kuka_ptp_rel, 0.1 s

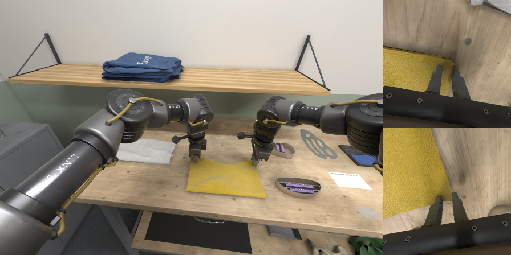R joints 101 17 -122 69 -63 15 -125, 659 -226 187, 10 0 -99, 99 -3 10, 20. L joints 98 -6 -119 53 -67 19 61, 649 39 187, 10 0 -99, 99 -3 10, 20. Torso joints 746. Base. Head 6 34. Camera 138 8 713, 82 8 -57, 10 -100 0

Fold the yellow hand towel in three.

R: PTP_REL {A1 -0.12, A2 -0.34, A3 -0.21, A4 -0.87, A5 0.41, A6 -0.33, A7 -0.34}
L: PTP_REL {A1 -0.14, A2 -0.10, A3 -0.16, A4 -0.61, A5 0.62, A6 -0.51, A7 -0.22}
